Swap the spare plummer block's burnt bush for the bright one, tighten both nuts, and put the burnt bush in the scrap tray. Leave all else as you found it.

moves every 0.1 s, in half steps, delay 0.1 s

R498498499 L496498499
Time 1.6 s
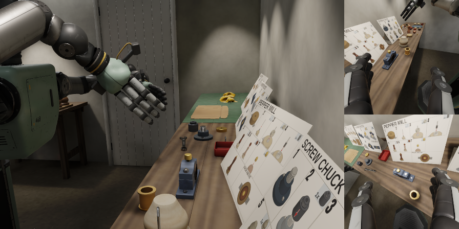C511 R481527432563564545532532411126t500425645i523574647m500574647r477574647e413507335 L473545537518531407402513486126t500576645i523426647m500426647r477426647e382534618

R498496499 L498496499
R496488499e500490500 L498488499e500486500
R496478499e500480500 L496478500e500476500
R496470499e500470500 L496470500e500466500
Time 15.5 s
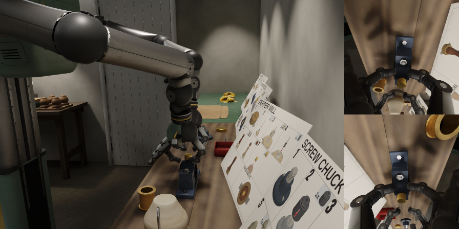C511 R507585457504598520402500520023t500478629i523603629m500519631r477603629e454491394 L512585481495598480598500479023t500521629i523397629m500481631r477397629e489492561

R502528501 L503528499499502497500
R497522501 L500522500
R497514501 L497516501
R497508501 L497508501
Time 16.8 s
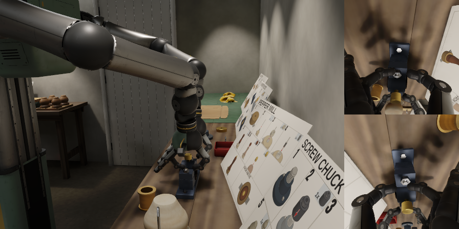C511 R510589460504598521402500520018t500482627i523599633m500518630r477599633e456493398 L516590484496598480598500478020t500517627i523402633m500480631r477402633e488494560

R497498464 L496496462t500499500i500506505m500508497r500506505
R503498465 L505494459t500503502i500493494m500501501r500493494
R505498472m500495499 L509494471i500493494m500502501r500493494
R481498493 L483496493i500496496m500503500r500496496
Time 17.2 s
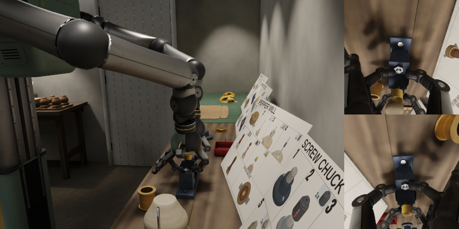C511 R510589455504598520402500520023t500481629i523602629m500522632r477602629e454493395 L515590479496598480598500478019t500516627i523405636m500480631r477405636e488494556

R454498514m500497499 L453500516i500496496r500496496
R463498524m500500499 L462498526i500493494r500493494
R490496526m500501500 L488496525t500501500
R503498529 L504500527i500496496m500499500r500496496
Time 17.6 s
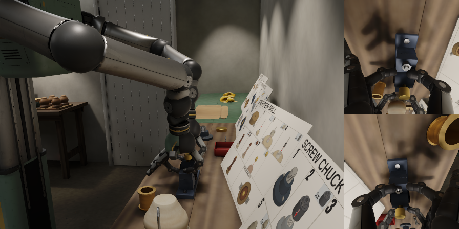C511 R505589454505598520402500521019t500480629i523603629m500517630r477603629e452494391 L510589479497598479598499479019t500520629i523402633m500483631r477402633e488495559

R502498539 L503504536i500499499r500499499
R493498538t500504499 L495504539t500497499
R491498529 L491500529i500499499r500499499
R512500509t500505499 L513498510t500495498
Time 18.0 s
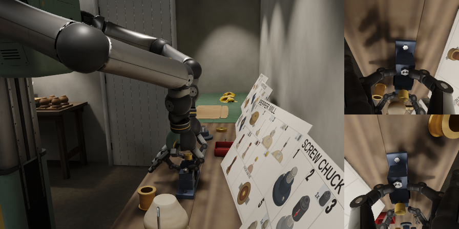C511 R506589460505598521402500520022t500478630i523603629m500518631r477603629e454494396 L512589485497598480598499479024t500523630i523398629m500482631r477398629e487495565

R539498488t500505499 L537498487t500495498
R530498478t500501499 L531498476t500498500
R505502476t500499500 L506502474t500500501
R491502473 L491500473t500501500m500502499
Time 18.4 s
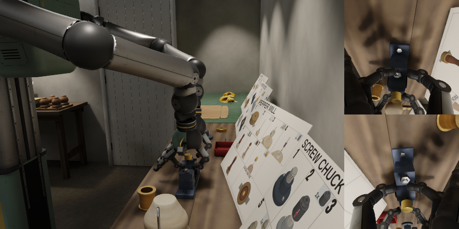C511 R511589460504598521402500520018t500482629i523603629m500518631r477603629e456493399 L516589484496598480598500479021t500519629i523397629m500480631r477397629e488494560

R493502465 L494498467m500505499
R501502464m500496499 L502496468
R504500474 L505496476m500507498
R481498493m500495498 L479498494
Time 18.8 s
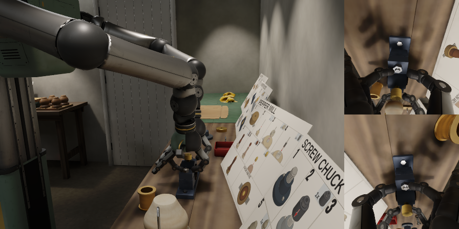C511 R510589454504598520402500520023t500481629i523603629m500521632r477603629e454493394 L515589477496598479598499478023t500519629i523397629m500479632r477397629e489494554

R454496512m500496499e488498480 L453500516m500505498e500502528
R463496524m500499500 L462498526m500499500
R492496527m500501500 L492496525
R503500531 L504500527t500499500
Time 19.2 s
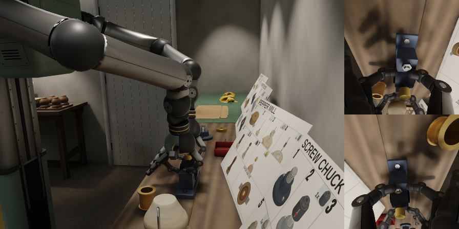C511 R505589454505598520402500521020t500479629i523603629m500517630r477603629e452493391 L510589479497598479598499479019t500521629i523397629m500485630r477397629e488494559

R501500535m500501500 L505504536
R491498533t500504498 L494502536t500496499
R490498526t500505498 L490500526
R512498509t500506498 L512498507t500495498
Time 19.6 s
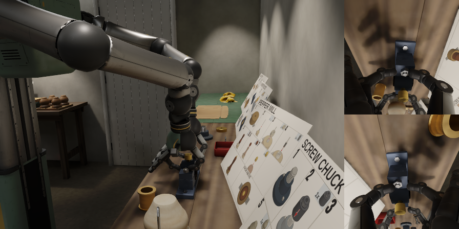C511 R506589461505598521402500520022t500478630i523603629m500518630r477603629e455493395 L512589485497598480598499479023t500523630i523397629m500483630r477397629e488494565

R539500488 L537498487t500494497
R531500476t500501500 L531498476t500499499
R503502475 L503502475
R491502473t500498501 L493500474t500501501m500502500
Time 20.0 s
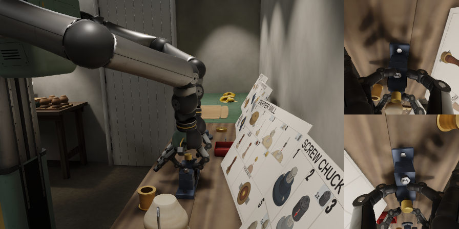C511 R511589460504598521402500520018t500482628i523603629m500518630r477603629e456493398 L516589484496598480598500478020t500518628i523397629m500480631r477397629e488493560

R493502465 L495496468m500504499
R501500466m500496499 L502496468m500505499
R504500474m500495499 L506496474m500506498
R481500494m500494499 L481498494m500507498
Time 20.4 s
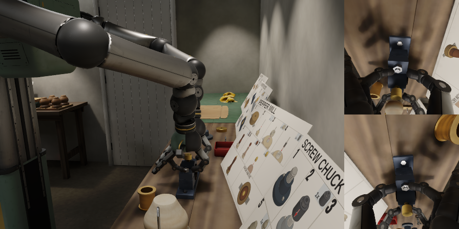C511 R510589454504598520402500520023t500481629i523603629m500522631r477603629e454492395 L515589478496598480598499478024t500519629i523397629m500478632r477397629e489494556

R454498514m500496499 L453498516m500505498
R463496524m500499500 L463498524m500501500
R492496525m500501500 L490498524m500498501
R503500531 L504502527
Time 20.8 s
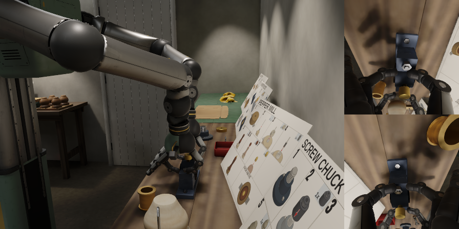C511 R505589454505598520402500521020t500479630i523603629m500516630r477603629e452493391 L510589479497598479598499479018t500520630i523397629m500485630r477397629e488495559

R501500535t500503498 L505504536
R493498534t500504498 L495504541t500497498m500499500
R489496528t500505498 L488500530
R513498511t500506498 L512498509t500495498
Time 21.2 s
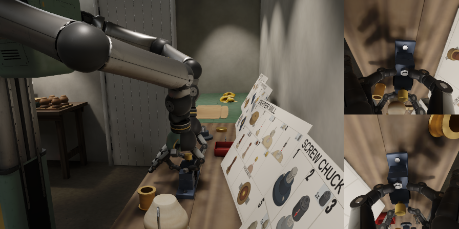C511 R506589460504598521402500520022t500477630i523603629m500517631r477603629e454494395 L512589485497598480598499479023t500523630i523397629m500482631r477397629e488494565

R539498490t500506498 L539498488t500495497
R530500478t500502499 L531500476t500498499
R505502476t500499500 L503502475
R491502473t500498501 L490500470t500501501
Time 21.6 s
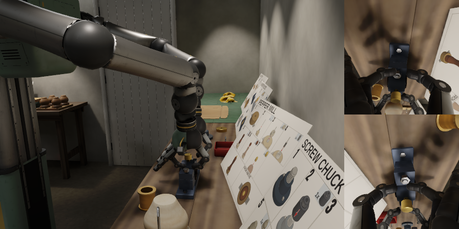C511 R511589460504598521402500520018t500482628i523603629m500519631r477603629e456493398 L516590484496598480598500479019t500519628i523397629m500482630r477397629e488494560

R493502465 L490498460
R500502461 L500496457
R504500467m500496499 L504498469m500505499
R481498493m500495499 L480498492m500506499
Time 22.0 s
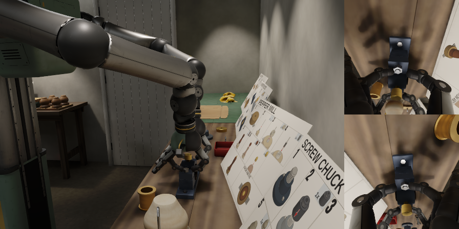C511 R510589453504598520402500520022t500481629i523603629m500521632r477603629e454493394 L515589478496598480598499478023t500519629i523397629m500478632r477397629e489494554

R453498516 L453500516m500504499
R463498524m500499500 L463498528m500501500
R492496527m500501500 L480502533t500495498m500499500
R501498530m500501500 L500500528t500495498
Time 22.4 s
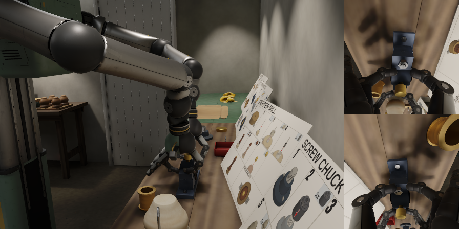C511 R505589454505598520402500520019t500480629i523603629m500517631r477603629e452494391 L511589479496598480598499479023t500524631i523397629m500483631r477397629e488495559

R499498534 L502500529t500495498
R492498531t500504498 L493500529
R490498526t500506498 L489498523t500494497
R512498509 L514498508t500493497
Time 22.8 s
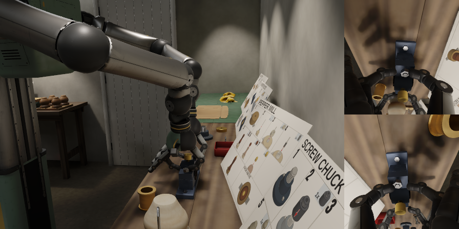C511 R506589460505598521402500521023t500477630i523603629m500518631r477603629e454494395 L512589484496598480598499479023t500523631i523397629m500482631r477397629e488495564

R538498491t500506498 L539496490t500493497
R530500480t500502499 L530496478t500498499
R503502475t500499500 L503502477t500501501
R492500471 L491502473t500502501
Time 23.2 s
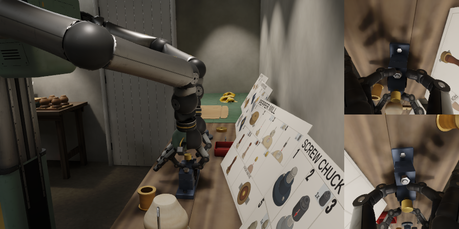C511 R511589460504598521402500520018t500482628i523603629m500518631r477603629e456493399 L516589484496598480598500478020t500517628i523397629m500480631r477397629e488494560

R495498468 L495498470m500504499
R503498471m500495498 L504496469m500505498
R508498480 L508496480t500501500m500507498
R499496504m500494498 L496498500
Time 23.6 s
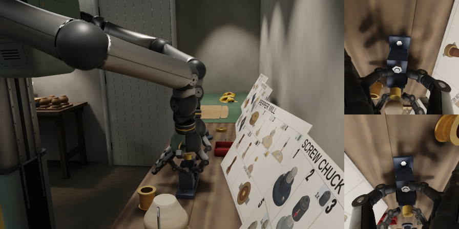C511 R510589454504598521402500520023t500481629i523603629m500521632r477603629e454493394 L516589477496598480598499478022t500519629i523397629m500479632r477397629e489494554

R485496526 L482498523m500506498
R481496531m500499500 L481498527
R488494530m500503501 L487498521
R495494524m500503502 L493498512
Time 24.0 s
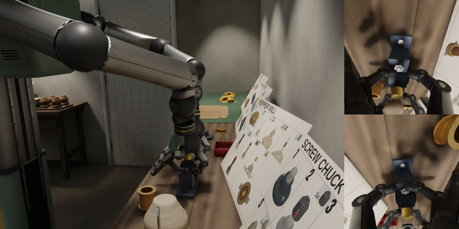C511 R508589455504598521402500520018t500481629i523603629m500516630r477603629e454494394 L514589479496598480598499479018t500519629i523397629m500484630r477397629e488495559

Lm500501499
hold
Lm500499500
hold
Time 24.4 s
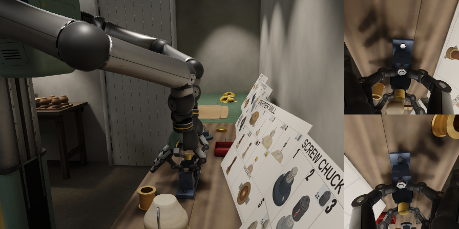C511 R508589458504598520402500520019t500481629i523603629m500517631r477603629e454494395 L513589481496598479598499479018t500519629i523397629m500484630r477397629e488495560

hold
R513498510 L515498512
R524498516 L526498521m500500501
R513500505 L517500511m500501500
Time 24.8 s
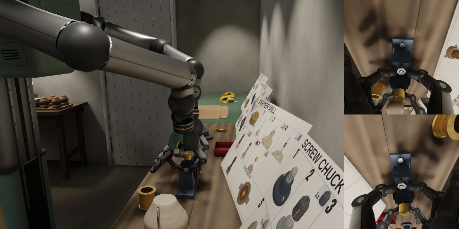C511 R509589458504598521402500520020t500481629i523603629m500518631r477603629e455494396 L514589481496598480598499479020t500519629i523397629m500482630r477397629e488495560

R498500488m500498499 L501500492
R493500474m500497498 L493500476m500505498
R494500465m500496498 L494498467m500506498
R502498468 L502496468
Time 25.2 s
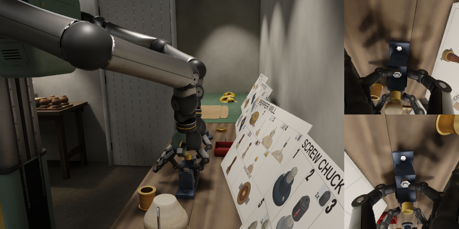C511 R510589458504598520402500520023t500481629i523603629m500522632r477603629e455494397 L516590482496598480598500479024t500519629i523397629m500478632r477397629e488494559

R503496475m500493497 L505496476m500508497
R481496494m500493497e494494487 L481498494m500508497e503496499
R454498512e490498481 L454498514
R463498522m500500501 L464498525m500500501
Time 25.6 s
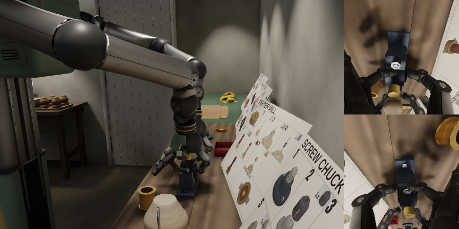C511 R508589453504598521402500520018t500480629i523603629m500516629r477603629e453493391 L513590477496598480598499479017t500519629i523397629m500485629r477397629e489494558

R490498524m500502501 L490498524m500497501
R501500530m500502501 L502502529
R499500534 L501504535
R491498533t500504499 L493502534t500496498
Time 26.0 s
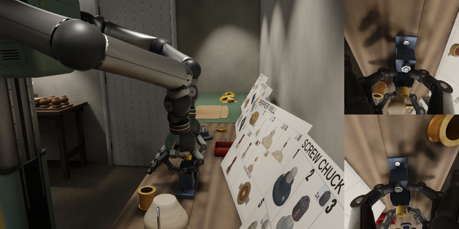C511 R506589456505598520402500521022t500477630i523603629m500517630r477603629e453493393 L511589480497598479598499478021t500522630i523397629m500484630r477397629e488494561

R490496526t500505498 L488498525t500495498
R512496509t500506498 L513496505
R539498490t500506498 L542496487t500495498
R531500476t500502499 L533498477t500498499
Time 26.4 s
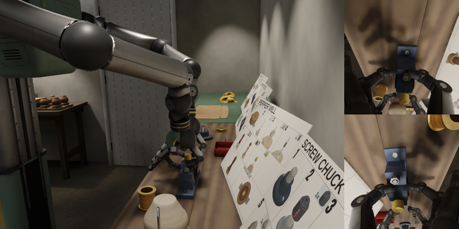C511 R508589461504598520402500520018t500481629i523603629m500517630r477603629e456493398 L514589485496598479598499479019t500519629i523397629m500483630r477397629e488493562

R503504475t500499500 L505502476t500501500
R491502473 L490500470m500500501
R493502465t500498501 L490498460
R500502461 L497496454m500501502
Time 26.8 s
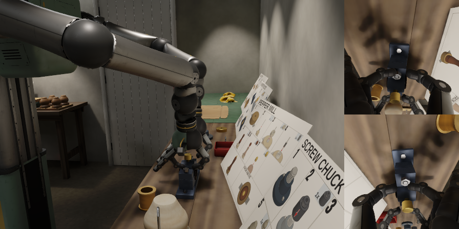C511 R510589458504598520402500520022t500481628i523603629m500521631r477603629e455492396 L516589483496598480598500479021t500519628i523397629m500480629r477397629e489494558

R503502467m500495499 L503498465
R480500490 L480498490m500506499
R454498514 L453498516
R462496526m500499500 L463498528m500501500
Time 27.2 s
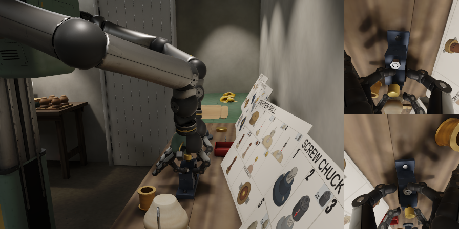C511 R508589452504598521402500520019t500480629i523603629m500517631r477603629e452493391 L513589476496598480598500478019t500519628i523397629m500483631r477397629e488495558

R491496529m500501500 L491498529
R505498530 L504502527t500499500m500499500
R503498540 L502504533
R493498540t500503499 L493502534t500496499
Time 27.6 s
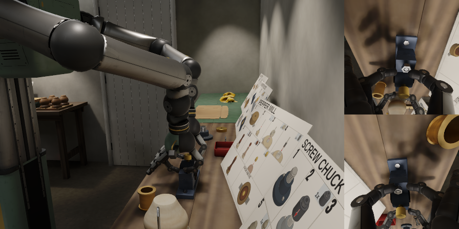C511 R506589456505598521402500521022t500478630i523603629m500518631r477603629e454493394 L511589481497598479598499478022t500522630i523397629m500483631r477397629e488494562

R490496530t500505498 L488500530
R513496511 L513496510t500494498
R539498490t500505498 L539496488
R531500476t500502499 L532498474t500499500
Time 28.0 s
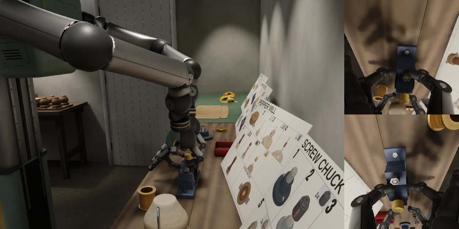C511 R508589462504598520402500520019t500481629i523603629m500518631r477603629e456493398 L514589486496598479598499479019t500519629i523397629m500482631r477397629e488494562

R506502474t500500501 L506504474t500501500
R491502473t500499501 L493500469
R493500469m500497499 L493498465t500501500
R502498468t500499500m500495498 L500496468m500504499
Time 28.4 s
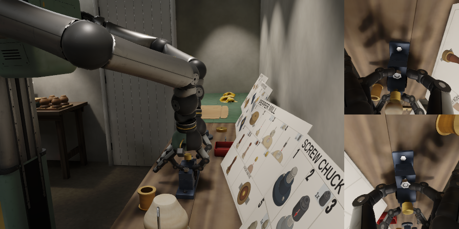C511 R510589457504598520402500520023t500481629i523603629m500522632r477603629e455493395 L515589481496598480598500478024t500519629i523397629m500478632r477397629e488494557

R506498474m500494498 L504496478m500506498
R481498494m500494498 L480498496m500507498
R451498515m500497499 L453500516
R463496522m500501500 L463498524m500501500
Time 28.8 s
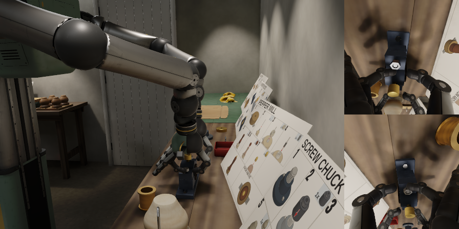C511 R509589453504598521402500520018t500481629i523603629m500517630r477603629e453493393 L514589477496598480598500478019t500519629i523397629m500483631r477397629e489494556

R492496525 L490496524m500499500
R506498528 L504500527m500498500
R501498535t500502499 L504502534
R492496536 L494500536t500496498
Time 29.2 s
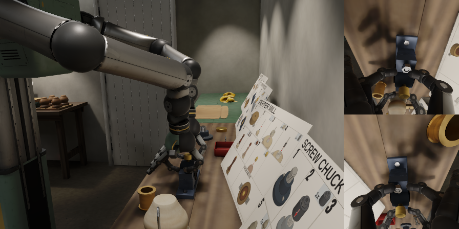C511 R506589457505598520402500521022t500478630i523603629m500518630r477603629e454494394 L511589481496598480598499478022t500523630i523397629m500483630r477397629e488495562

R488496530t500504498 L489498528t500495497
R513496511t500505498 L513496510t500494497
R538498491t500506498 L541496488t500495498
R530500478t500503499 L533498477t500498499
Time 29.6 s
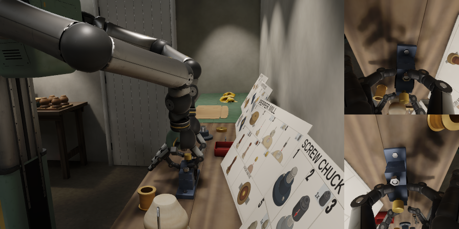C511 R508589462504598520402500520020t500480629i523603629m500518630r477603629e456494398 L514589486496598479598499479019t500519628i523397629m500482630r477397629e488494562

R506502474t500500501 L506504474t500501501
R494502472t500499500 L490500470
R495500470 L490498460m500501502
R502498468t500499500m500495499 L499496454
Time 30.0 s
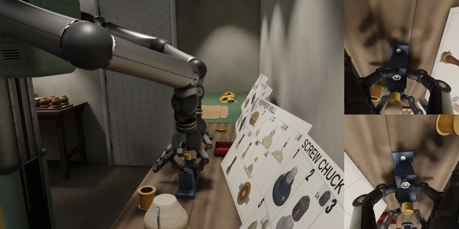C511 R510589458504598520402500520022t500482629i523603629m500521632r477603629e455493397 L516589484496598480598500479021t500518628i523397629m500480629r477397629e488494559

R505496472 L504498469m500505500
R480496492m500493498 L479498494m500507499
R454498514 L453500516
R463498524m500500499 L464498526m500501499
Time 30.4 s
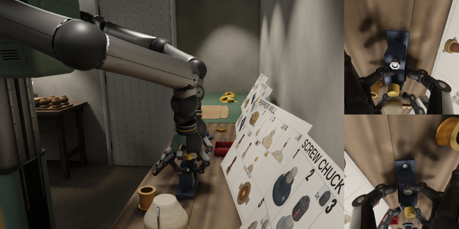C511 R507589453504598521402500520018t500481629i523603629m500516630r477603629e452494391 L513589477496598480598500478019t500519629i523397629m500483631r477397629e488495558

R492496527m500502500 L492496527
R505498532 L503500529
R503498536 L502502533m500499500
R490498535t500503499 L493500534t500496498
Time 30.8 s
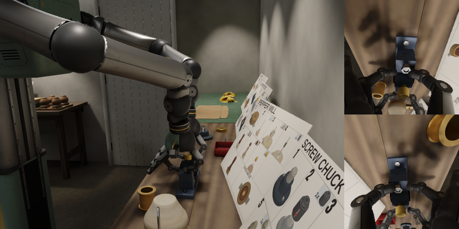C511 R506589456505598520402500521021t500478630i523603629m500517630r477603629e453494393 L511589480497598479598499478022t500523630i523397629m500483631r477397629e488495561

R487496527 L489498523t500495498
R512496507t500505498 L513496505t500495498
R539498488t500505498 L542496487t500496498
R530502478t500502499 L533498477t500499500
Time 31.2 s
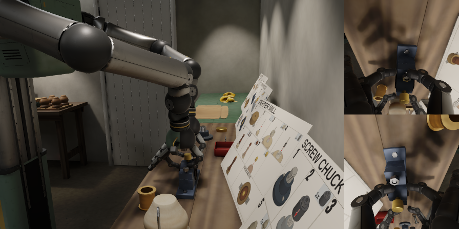C511 R508588461504598520402500520020t500480629i523603629m500518630r477603629e456494398 L513589485496598479598499479019t500519629i523397629m500483631r477397629e488494562

R505504476e501492496 L505502476t500501500e506494470
R492502471t500499500 L491500473t500502501
R495496468 L493496469
R503496471m500495499 L503496471
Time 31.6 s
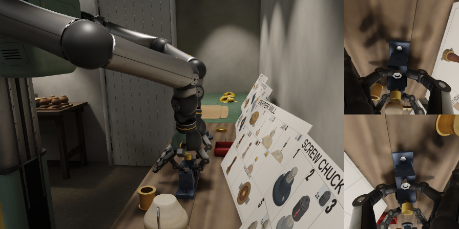C511 R510589457504598521402500520023t500482628i523603629m500522632r477603629e455493396 L515589481496598480598500478023t500519629i523397629m500478632r477397629e488494558

R508498480m500494498 L508498480m500506498
R499498504m500493498 L497498503
R483498528 L482498523
R479496530m500498500 L480498524m500500499
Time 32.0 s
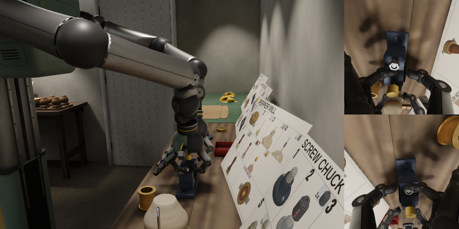C511 R510589453504598520402500520017t500481628i523603629m500516630r477603629e454493394 L515589477496598480598500479019t500520629i523397629m500483631r477397629e489494557

R486494529m500502501 L486498520m500500499
Rm500501500 Lm500499500
R498498506m500501500 L497500503
R498500499
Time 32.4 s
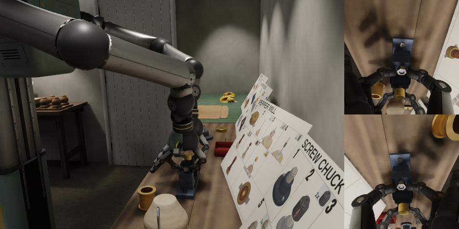C511 R508589458505598521402500520018t500481629i523603629m500516630r477603629e454493395 L513589481497598479598499479019t500520629i523397629m500483630r477397629e488494559

Rm500501500
hold
hold
R512498509
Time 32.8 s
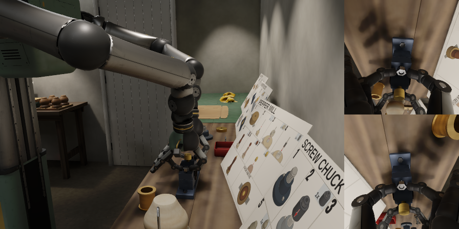C511 R508589458504598521402500520019t500481628i523603629m500518630r477603629e454493395 L513589480496598480598499479020t500520629i523397629m500482630r477397629e488494559

R525498514
R516498504
R496500488
R491500473m500497499
